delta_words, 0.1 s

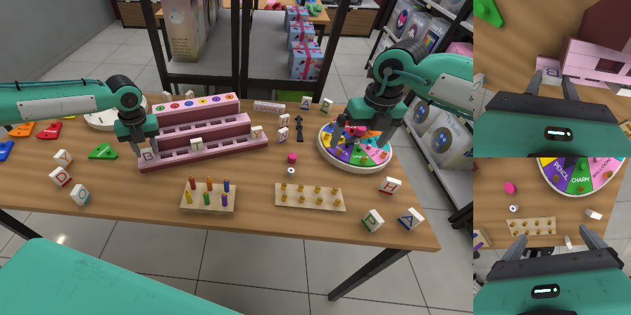R 308 410 422, 0 100 0, 100 0 2, 110. L -281 523 500, -1 100 0, 96 1 28, 42. Base. Camera 1394, 0 74 67, 100 0 0

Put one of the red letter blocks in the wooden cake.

R right 0 L left 1 up 14 tipaway 0 open 10
